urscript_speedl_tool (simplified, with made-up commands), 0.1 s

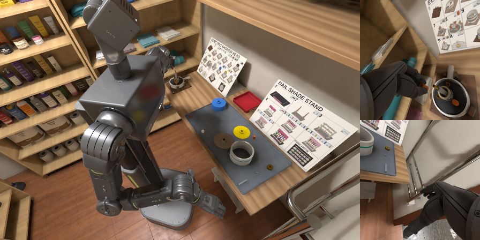R 38 786 205, 0 100 0, 96 0 -27, 81, tips 13 -10 103, 18 89 104, 3 90 105, -11 90 102, -24 88 86. L -142 742 1186, 1 100 0, -28 1 -96, 5, tips 13 -31 105, 20 -48 106, 5 -49 106, -9 -35 48, -18 -35 44. Base. Camera 925, -8 75 65, 99 11 0

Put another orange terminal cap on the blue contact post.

right: speedl(in_tool([0.000, 0.000, 0.000, 0.00, 0.00, 0.00]), a=5)
right: rq_move(0)
right: set_thumb([0.000, 0.000, 0.000])
right: set_index([0.000, 0.000, 0.000])
right: set_middle([0.000, 0.000, 0.000])
right: set_ring([0.000, 0.000, 0.000])
right: set_little([0.000, 0.000, 0.000])
left: speedl(in_tool([-0.005, -0.009, 0.157, -0.01, -0.01, -0.03]), a=5)
left: rq_move(255)
left: set_thumb([0.000, 0.000, 0.000])
left: set_index([0.000, 0.000, 0.000])
left: set_middle([0.000, 0.000, 0.000])
left: set_ring([0.000, 0.000, 0.000])
left: set_little([0.000, 0.000, 0.000])
set_base([0.000, 0.000, 0.00])
